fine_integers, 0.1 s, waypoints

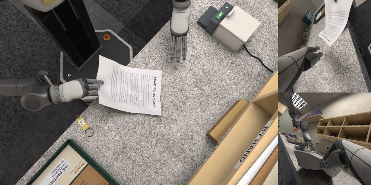R 353 -161 115, 33 65 -68, 56 44 70, 0, tips 17 43 136, 19 56 136, 7 48 68, -11 47 60. L 448 212 85, 13 25 -96, -54 83 14, 40, tips 30 -105 101, 29 -155 104, 5 -166 110, -19 -157 105. Camera 623 -233 953, -15 17 -97, 75 66 -1
35270,-16113,11500,10680,26164,12254,0,1721,4342,13573,1914,5555,13561,657,4822,6818,-1066,4706,6007,44787,21229,8516,-8154,28154,3005,3971,3041,-10454,10123,2923,-15534,10438,460,-16555,11022,-1892,-15675,10523

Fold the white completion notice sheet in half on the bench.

35181,-16046,11544,10778,26257,12118,15,1996,6094,12987,1985,4083,12959,656,4824,6811,-1064,4710,6004,44695,21243,8539,-8198,28130,2978,3950,3084,-10455,10058,2933,-15497,10483,511,-16465,11106,-1897,-15672,10527
